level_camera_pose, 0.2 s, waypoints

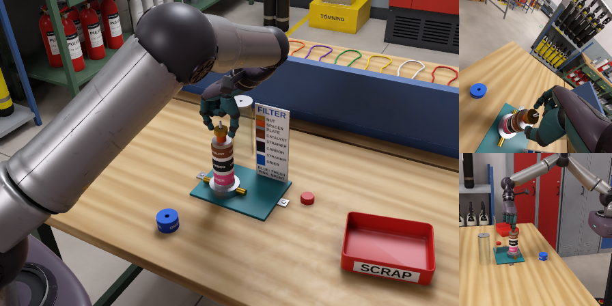R -46 583 900, 1 100 0, -83 1 56, 24, tips 16 19 124, 15 74 125, 6 44 67, -10 42 58, -22 40 53. Base. Camera 762, -3 59 81, 100 5 0
R488646475501600500417501556024t500500500i500500500m500500500r500500500l500500500 B500500500

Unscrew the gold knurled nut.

R489646474500600500472500596025t499500500i500501501m500500506r500500504l500499503
